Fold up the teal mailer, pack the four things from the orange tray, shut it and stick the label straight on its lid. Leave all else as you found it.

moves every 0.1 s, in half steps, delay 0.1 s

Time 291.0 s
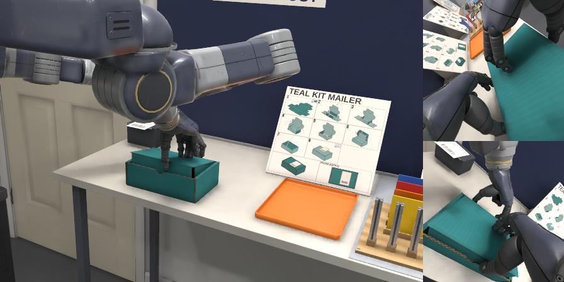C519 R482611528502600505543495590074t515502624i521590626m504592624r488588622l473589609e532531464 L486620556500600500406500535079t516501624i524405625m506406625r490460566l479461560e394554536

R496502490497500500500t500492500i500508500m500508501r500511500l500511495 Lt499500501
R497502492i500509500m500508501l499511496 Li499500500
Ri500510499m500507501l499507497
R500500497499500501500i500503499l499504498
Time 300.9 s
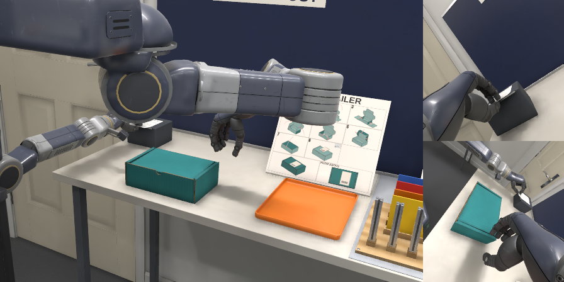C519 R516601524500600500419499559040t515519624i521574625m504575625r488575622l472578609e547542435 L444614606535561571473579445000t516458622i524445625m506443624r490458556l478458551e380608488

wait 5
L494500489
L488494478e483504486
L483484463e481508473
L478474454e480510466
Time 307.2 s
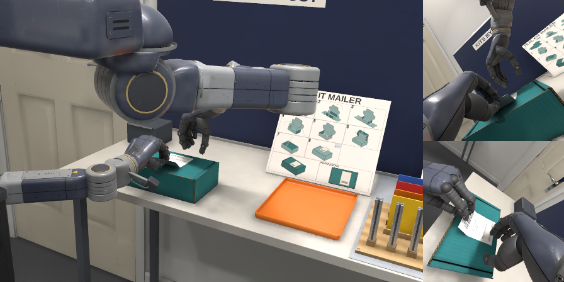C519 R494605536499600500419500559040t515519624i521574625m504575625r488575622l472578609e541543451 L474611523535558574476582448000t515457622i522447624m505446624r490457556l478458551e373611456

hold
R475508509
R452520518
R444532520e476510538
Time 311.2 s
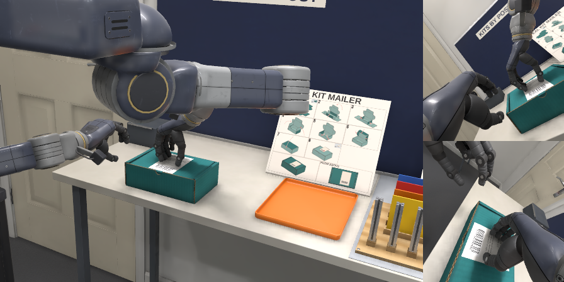C519 R478614533500600501419499559040t515520624i521574625m504575625r488575622l472578609e538545455 L444602521531571564469571437038t515480625i524426625m506426625r490460566l479461560e360595422

R488484475 L447486532t500502500i500498500m500498500e472506523
R475482451 L470492516496500501500
R480502455 L486498503
R490524476
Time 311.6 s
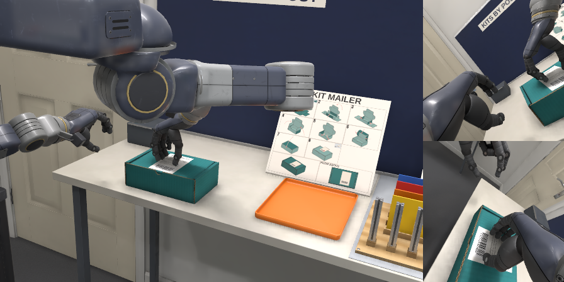C519 R475612527500600500419500558040t515519624i521574625m504574625r488575622l472578609e541542451 L432599529530574560467567433044t515483625i524424625m506423625r490460566l479461560e354596426

R497524492
hold
R499492499e499488504
R499474499m500501501
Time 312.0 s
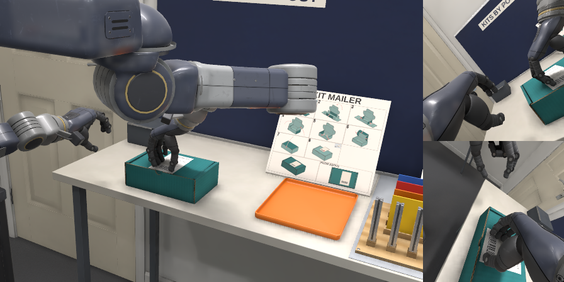C519 R475614525500600500419500559040t515519624i521574625m504574625r488575622l472578609e541542451 L432599528529574560467567433044t515483625i524423625m506423625r490460566l479461560e355596425

R499472499
hold
L499498499
hold
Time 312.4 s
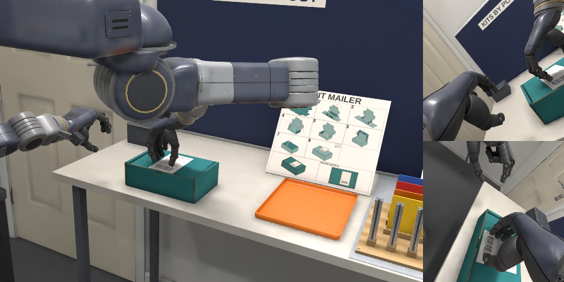C519 R475610525500600500419500558041t515519624i521574625m504575626r488575622l472578609e541540451 L432599528529574560467567433044t515483625i524423625m506423625r490460566l479461560e355595425

hold
hold
R523480497
R548462494
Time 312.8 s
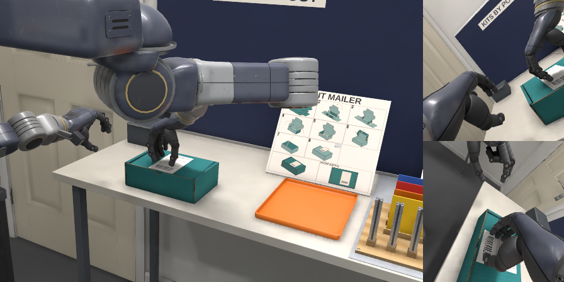C519 R475611525500600500419500558041t515519624i521574625m504575626r488575622l472578609e541540451 L432599529529574560467567433044t515483625i524423625m506423625r490460566l479461560e355596426

R569452486e522484452
R585452479e523482442
R594460472e522492435
R599472465e519500432
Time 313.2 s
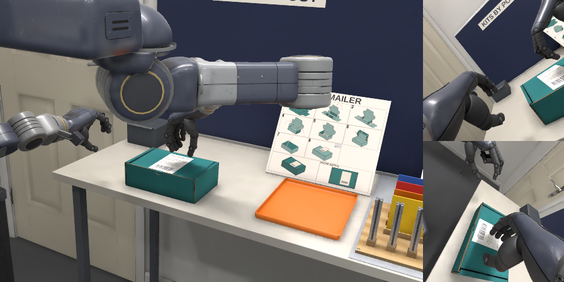C519 R489601522500600501419500559041t515519624i521574625m504575626r488575622l472578609e545537440 L432599529529574560467567433044t515483625i524423625m506423625r490460566l479461560e354596426

R600478461e513504438
R596480462e509504445
R580484467e505504458
R562488474e504498467
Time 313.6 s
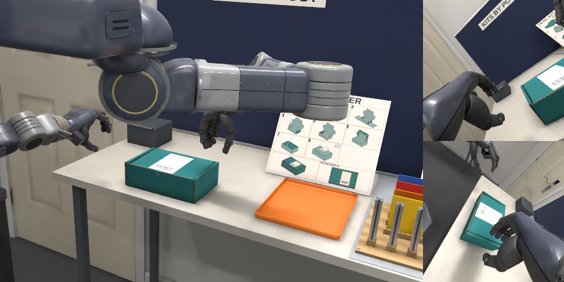C519 R512596514500600501419499558041t515519624i521574625m504575626r488575622l472578609e548538426 L432599529529574560467567433044t515483625i524423625m506423625r490460566l479461560e355596426

R534494485e501498482
hold
R497498500
hold
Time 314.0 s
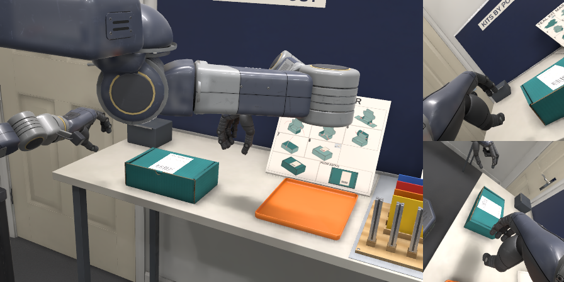C519 R521594510500600501419499558041t515519624i521574625m504575626r488575622l472578609e549538421 L432599529529574560467567433044t515483625i524423625m506423625r490460566l479461560e355596426

hold
hold
hold
hold
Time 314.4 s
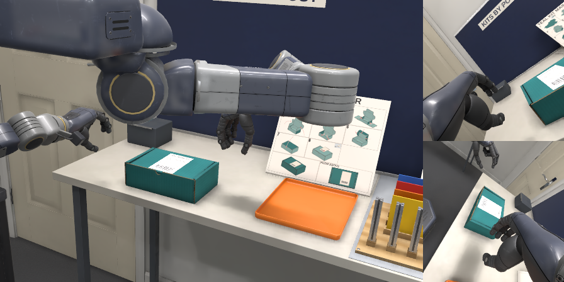C519 R520594510500600500419500558041t515519624i521574625m504575626r488575622l472578609e549538421 L432599529529574560467567433044t515483625i524423625m506423625r490460566l479461560e355596426

hold
hold
hold
hold
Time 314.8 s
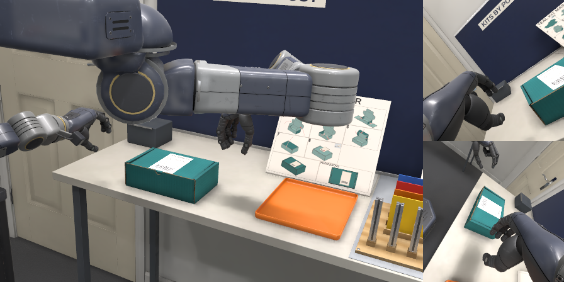C519 R520594510500600500419500558041t515519624i521574625m504575626r488575622l472578609e549538421 L432599529529575560467567433044t515483625i524423625m506423625r490460566l479461560e355596426

done
